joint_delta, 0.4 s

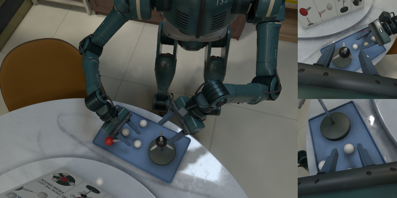R joints 23 45 -21 101 -103 68 -38, 505 -216 61, 36 60 -71, 86 -51 -1, 48. L joints 57 6 -43 95 -129 83 -1, 523 -83 218, 35 -62 -71, -88 -48 -1, 60. Torso joints 333. Base. Camera 787 -62 967, -45 -11 -89, -12 99 -6

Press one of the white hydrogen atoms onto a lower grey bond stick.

R502470475463477475479490 L480491479467482457482464 B500500500
